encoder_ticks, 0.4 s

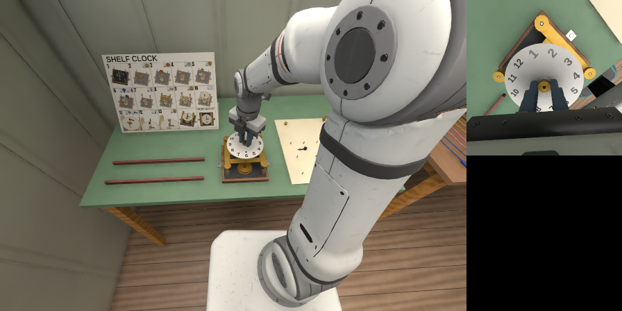R joints -16 7 123 0 50 55, 436 110 132, 0 0 -100, -63 -78 0, 20. Torso joints 410. Camera -2 150 625, 60 0 -80, 0 -100 0
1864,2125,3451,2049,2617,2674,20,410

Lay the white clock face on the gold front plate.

1864,2145,3463,2049,2585,2673,0,410
